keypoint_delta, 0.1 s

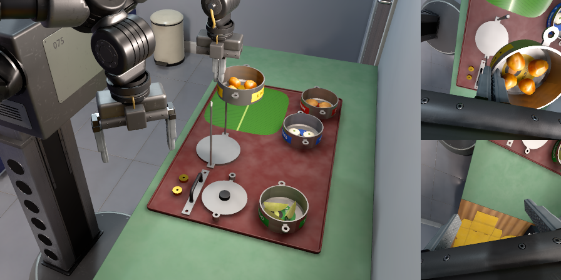R -128 506 577, 0 100 0, 96 0 29, 110. L 27 591 964, 0 100 0, 97 0 -24, 3. Base. Camera 867, 0 64 77, 100 -1 0

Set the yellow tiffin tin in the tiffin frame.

R500500500500500501500500501 L462478519496500500505500500 B500500500
